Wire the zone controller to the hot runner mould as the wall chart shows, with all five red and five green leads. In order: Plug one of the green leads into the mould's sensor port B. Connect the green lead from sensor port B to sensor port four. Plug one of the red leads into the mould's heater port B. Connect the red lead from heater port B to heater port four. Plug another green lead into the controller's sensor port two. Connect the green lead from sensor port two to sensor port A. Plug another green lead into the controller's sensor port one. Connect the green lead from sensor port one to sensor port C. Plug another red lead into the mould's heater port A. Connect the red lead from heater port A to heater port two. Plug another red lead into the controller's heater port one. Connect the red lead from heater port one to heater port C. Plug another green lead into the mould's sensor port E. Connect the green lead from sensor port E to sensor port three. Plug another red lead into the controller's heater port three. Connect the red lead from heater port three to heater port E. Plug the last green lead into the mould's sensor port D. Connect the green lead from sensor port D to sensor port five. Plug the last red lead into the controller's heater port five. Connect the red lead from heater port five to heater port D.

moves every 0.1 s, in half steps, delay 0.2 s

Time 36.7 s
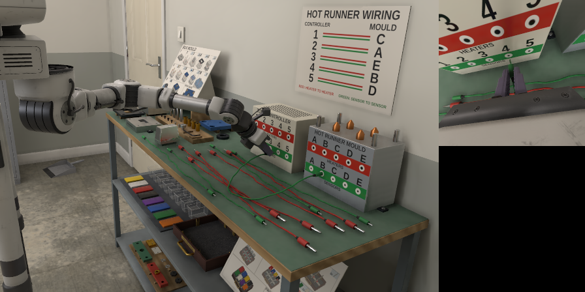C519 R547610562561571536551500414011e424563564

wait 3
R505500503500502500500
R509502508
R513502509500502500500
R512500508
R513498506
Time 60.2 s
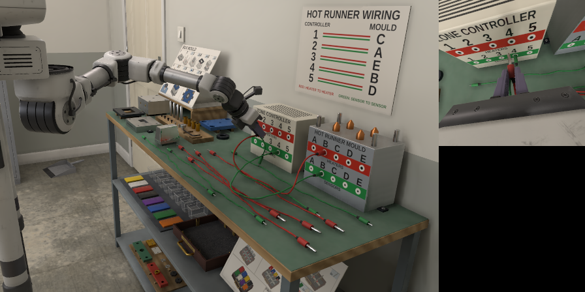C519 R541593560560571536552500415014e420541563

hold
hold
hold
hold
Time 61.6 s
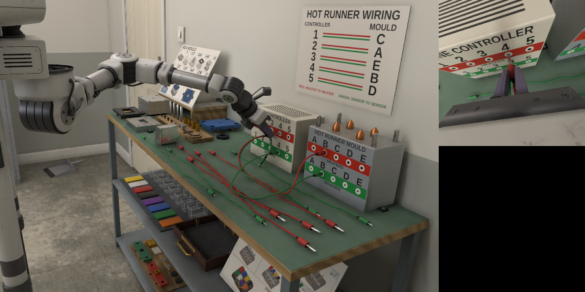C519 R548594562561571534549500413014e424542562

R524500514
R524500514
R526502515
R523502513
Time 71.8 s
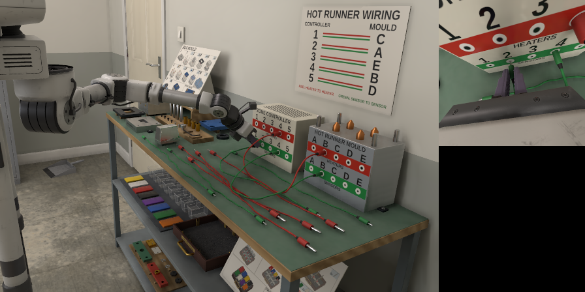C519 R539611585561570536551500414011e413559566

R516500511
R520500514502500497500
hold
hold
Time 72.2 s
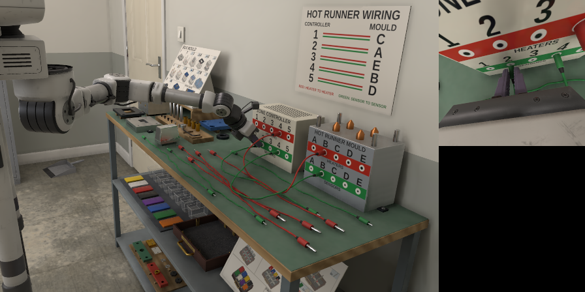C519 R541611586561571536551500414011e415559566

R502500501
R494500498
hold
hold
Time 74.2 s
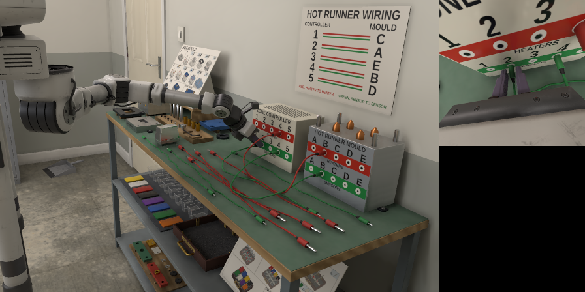C519 R541610586562570537551500414018e414559566

R479438474500512500500
R476424457500520500500e463452504
R478422444499528502500e460448502
R486432432499536502500
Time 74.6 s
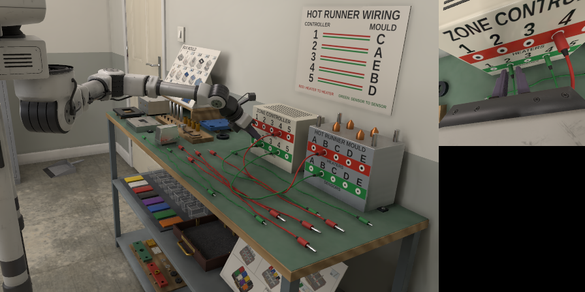C519 R537598580565569532544500410018e408552567

R497448427499538502500
R506466424500540500500
R511478425498540499500
R515486425497540501500
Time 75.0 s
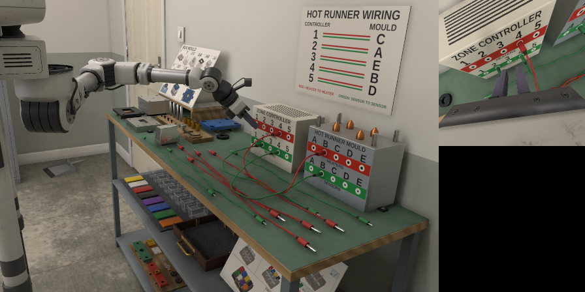C519 R535587565570570514519501402018e404546567

R520492426499540502500
R525496425499540502500
R525500425500540500500
R527502426500540500500
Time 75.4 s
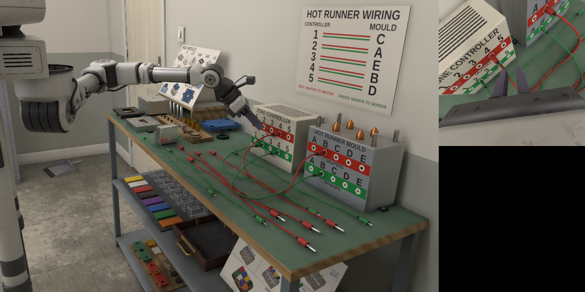C519 R539584550571570493490500400018e407549567

R528504424500538500500
R531506424499538502500
R531508424499540502500
R532510425500540500500
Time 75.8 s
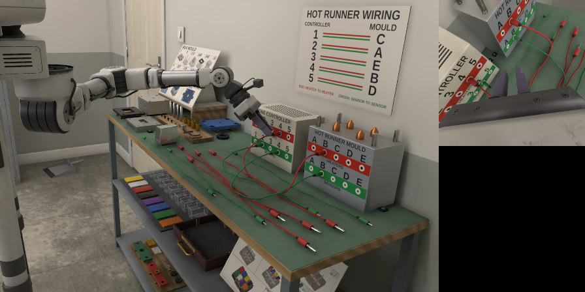C519 R544585534566570474463500407018e417554566

R532514425500538500500
R535518425500538500500
R536524423500538500500
R537534421499538502500
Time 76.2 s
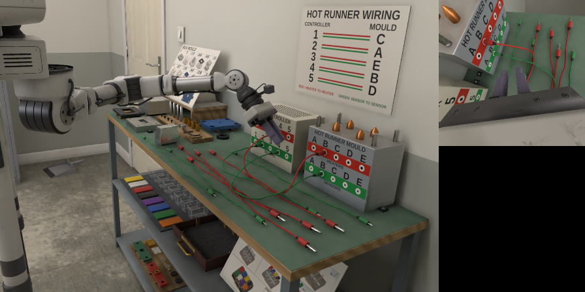C519 R551588519556571457439500421018e430559562

R537544421499538502500
R538558424500534500500
R536570430500528500500
R529572444502520501500
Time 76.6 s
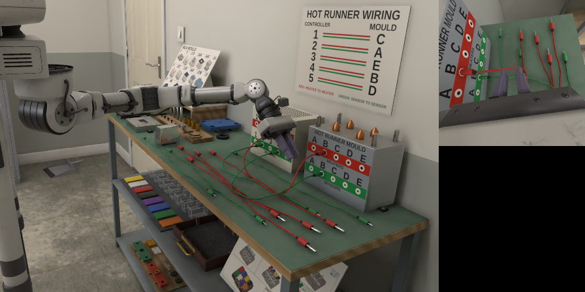C519 R559596503542571443420500440018e445566553

R521566459502514501500
R514550476
R509536484499502497500
R505518493
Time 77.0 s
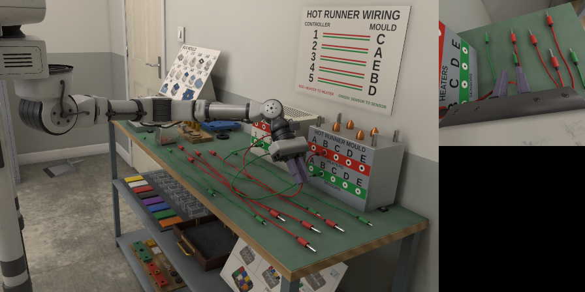C519 R564610493535571439414500449018e454573546

R501508498500500500500
R500500500
hold
hold
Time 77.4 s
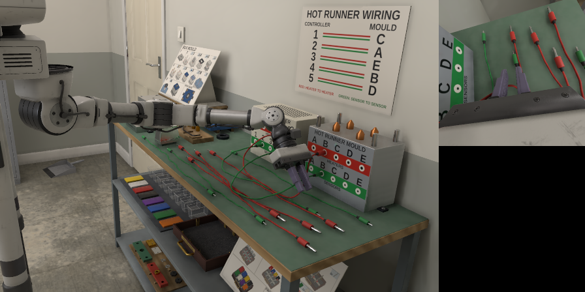C519 R564612492536571439414500449018e454574545

hold
R502506490
R507512476500498500500
R513522460500494500500
R516528453500492500500
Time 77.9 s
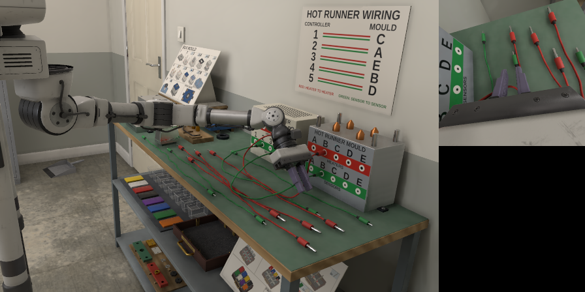C519 R565613490536571439414500449018e455575544

R514530456
R511528471
R507522486500498500500
R505514493
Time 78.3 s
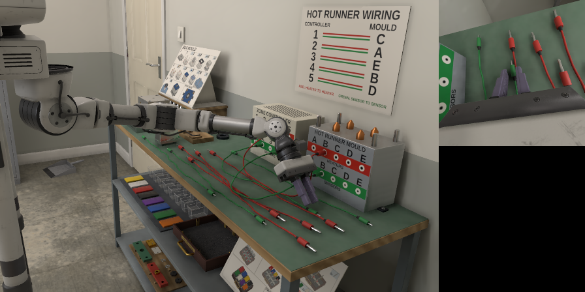C519 R568619482538571441416500446018e458577541

R504506501
R507502505
R510500507
R512500508
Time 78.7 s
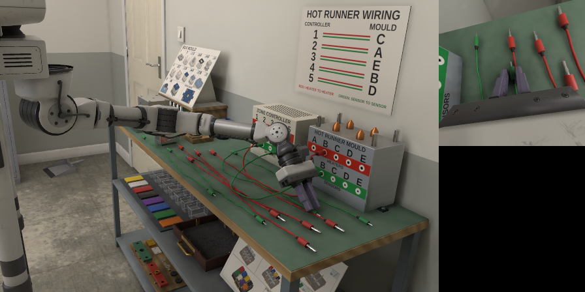C519 R569621482539571441416500445018e458578540

R508502506
R503504502
R502506501
R500508500
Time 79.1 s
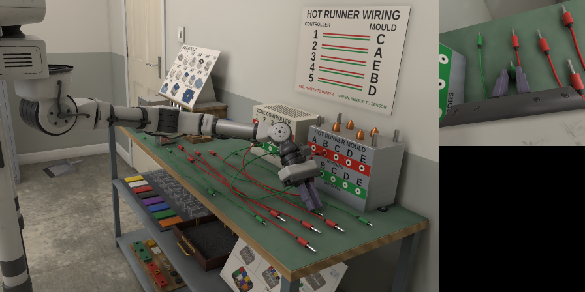C519 R570621483539571441416500445018e460578539

R500506500
hold
R500506500500500500482
hold
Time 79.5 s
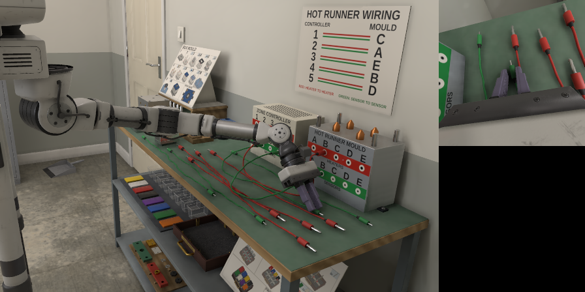C519 R570622483539571441416500445018e460578539

hold
hold
hold
hold
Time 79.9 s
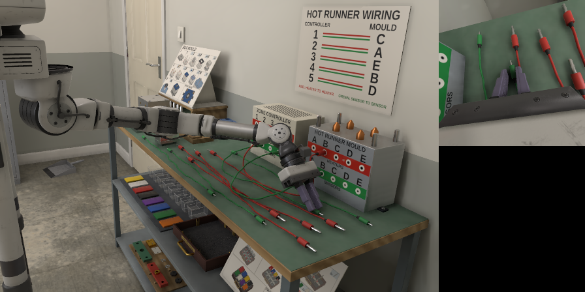C519 R570622483539570441416500445011e459578539

hold
hold
R500504500
R500494500
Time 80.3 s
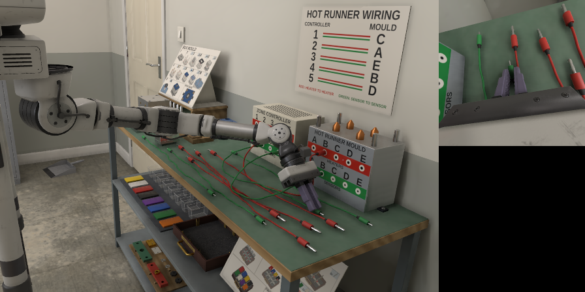C519 R570622483539570440416500445011e459578539

R499482502502498501500
R496460502502494501500
R491440503500490500500
R484422506500482500500
R476410510500474500500
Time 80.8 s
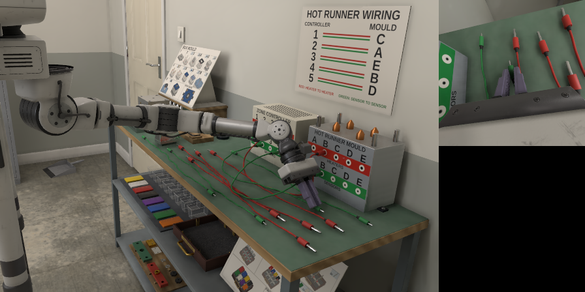C519 R570616483540571442418500443011e458574542

R469410513500468500500
R464418514500464500500
R463436515500460500500
R463450518500460500500
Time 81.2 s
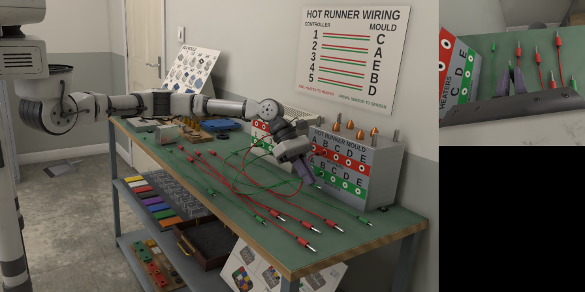C519 R564599485551571451431500428011e450560550

R466464520500460500500
R470472526500460500500
R476480527500458500500
R480488530500458500500
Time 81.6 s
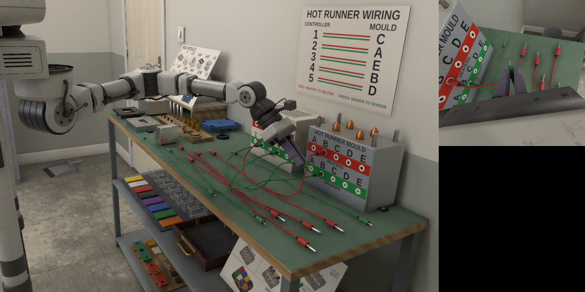C519 R557589489562571468454501411011e442546555

R484496533500460500500
R491500538500460500500
R498506542500458500500
R505510545500458500500
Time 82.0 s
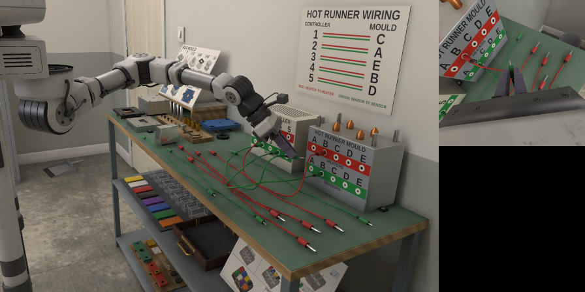C519 R553587495569571487481500402011e439539555

R512514550500460500500
R517520553500460500500
R523528558500460500500
R531534560500460500500
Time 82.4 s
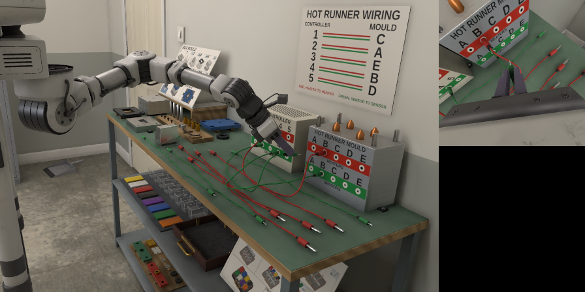C519 R554590505570571507510500401011e441539554

R539546563502460501500
R542558563502464501500
R540566552501474498500
R533562540501484498500
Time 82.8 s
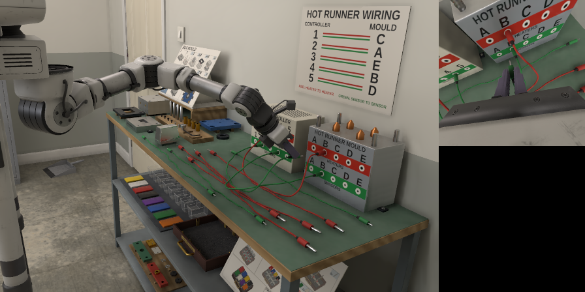C519 R561598518564572527538500408011e449545550

R525548524500492500500
R516534511
R507518505
hold
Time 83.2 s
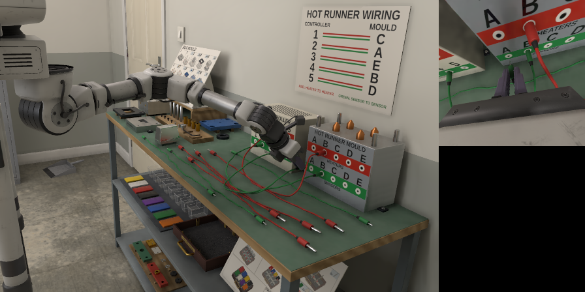C519 R568609525561572533548500412011e454552547

R500500500
hold
hold
hold
hold
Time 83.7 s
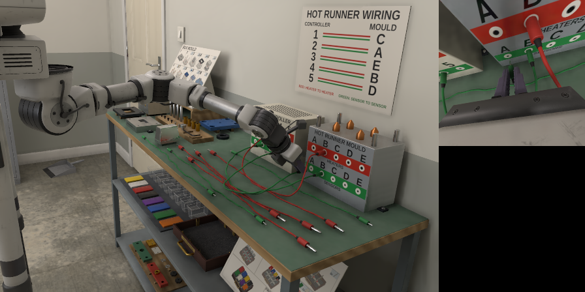C519 R569611525561572533548500412011e454552547

R505498506501500498500
R510496510
R513498509
R513500506
R514500507
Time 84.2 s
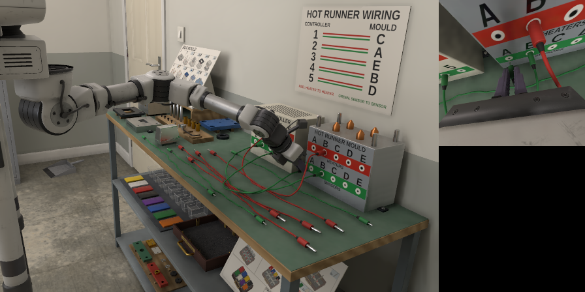C519 R570610527562571534548500412011e454553547

R513500509
R515500510
R516500511501500498500
R516500511
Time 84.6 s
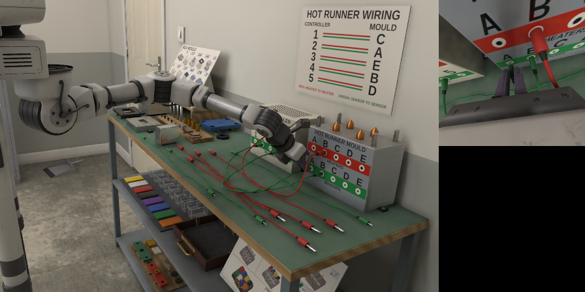C519 R572611528561572533548500412011e455553546

R520500514
hold
R510500507
R503500502
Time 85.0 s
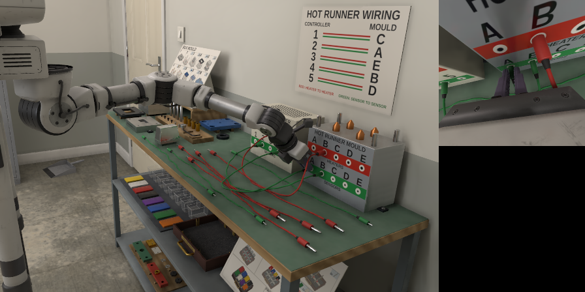C519 R574611529561572533548500412011e456553545

R497500498e495494504
Re496490502
R497500498
hold
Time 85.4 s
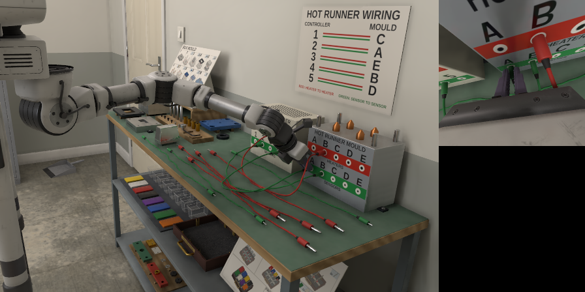C519 R574611529562571534548500412011e456552545

hold
hold
R497500498499500502516
hold
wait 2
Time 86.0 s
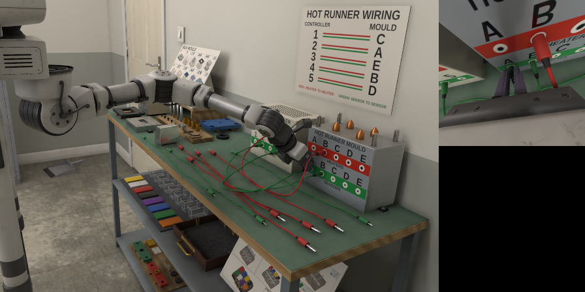C519 R574611529562571534548500412011e456552545

hold
hold
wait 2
R497488498
R491472496500498500500
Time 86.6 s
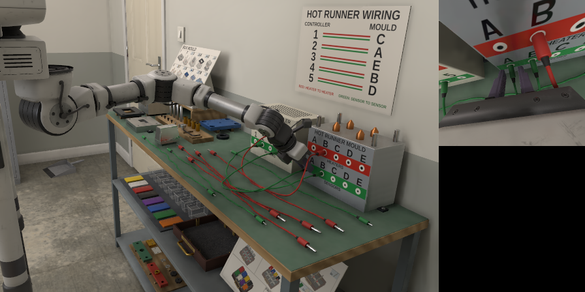C519 R573611529561571534548500412027e456552545

R477450494501494498500
R465436495500490500500
R447422500498482499500
R434418508498476499500
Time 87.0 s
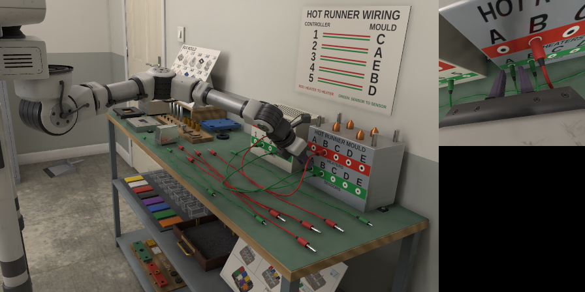C519 R570603528561571536550500413027e453547547

R425428524500468500500
R422446539500462500500
R423466551500460500500
R428480562498460499500
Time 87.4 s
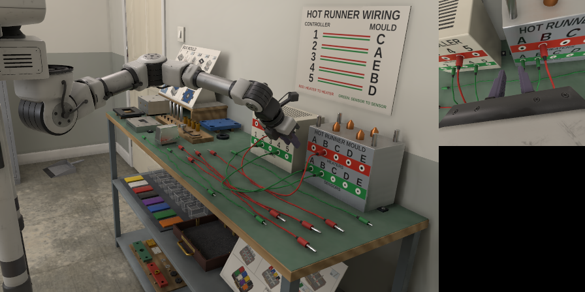C519 R556588531554571546565499424027e446537550

R433492568498460499500
R435500572500458500500
R439506574500458500500
R443510579500460500500
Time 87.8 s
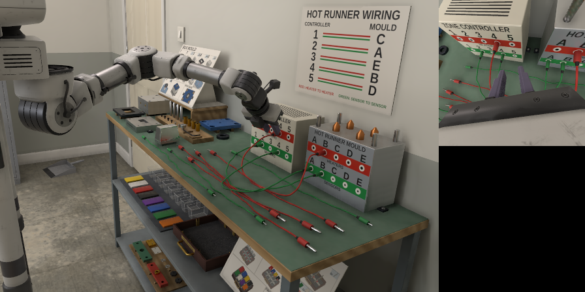C519 R542584543540571558584498445027e439535554

R445514583500460500500
R447520583501460498500e480504511
R451530585501462498500
R452544586500464500500
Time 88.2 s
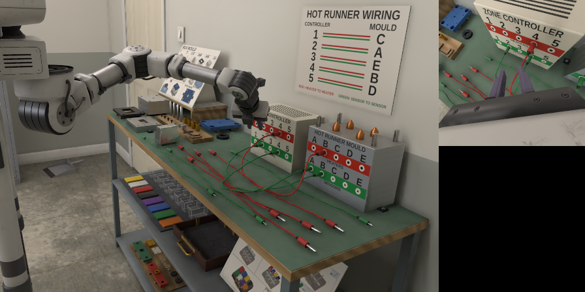C519 R530587560522571567596498471027e434535557

R459560584500468500500
R466574577501474498500
R478576560501482498500
R486568544500488500500
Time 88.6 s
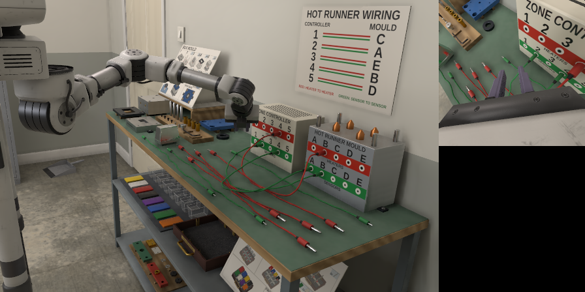C519 R521597578505571571600497496027e432542559

R493554527
R496538517500498500500
R499518509
R501506503
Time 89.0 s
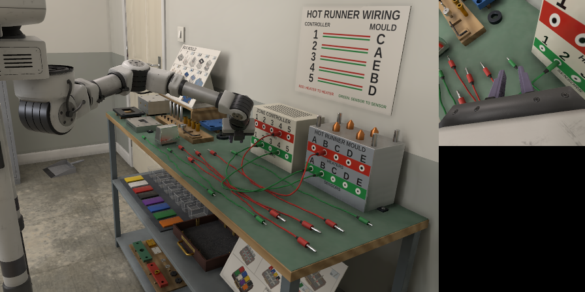C519 R519610586500571571600497503027e432548560

hold
hold
hold
R499508509502502501500
R499516519501504503500
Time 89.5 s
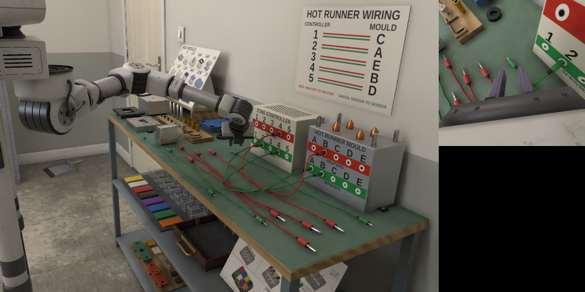C519 R519612587500571571600497504027e432549560

R502530533501508503500
R504538539499512504500
R503540538499510504500
R500536532501508503500
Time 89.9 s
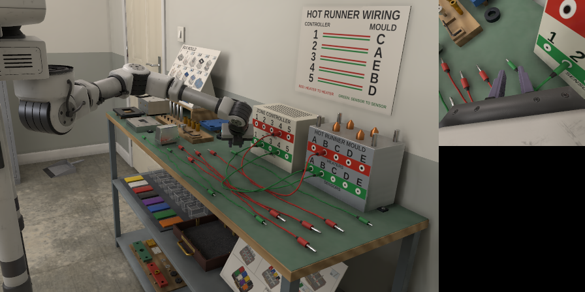C519 R519616591502570571600498500027e431552561

R500530522
R499522512500502500500
R501512506
R502508501
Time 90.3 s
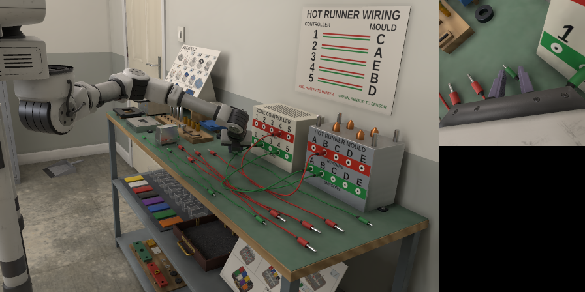C519 R519623597503570571600500495027e431555561

hold
hold
R500506500500500500474
hold
hold
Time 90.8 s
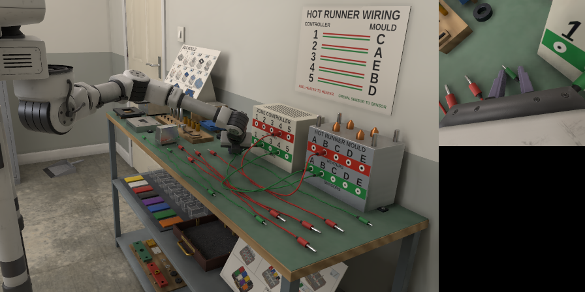C519 R519624598504570571600500495026e431555561

hold
hold
hold
hold
